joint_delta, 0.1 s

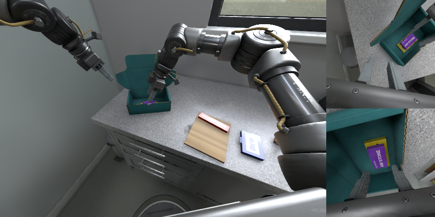R joints 109 13 -99 80 -62 28 75, 587 -7 79, 0 44 -90, -100 -1 -1, 50. L joints 133 25 -126 87 -48 37 -72, 623 171 183, 22 -35 -91, -81 -58 2, 30. Torso joints 635. Base. Head -8 44. Camera 132 -11 425, 71 -10 -70, -14 -99 0

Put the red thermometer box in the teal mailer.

R543517481502478580383500 L500498500499500500500500 B500500500
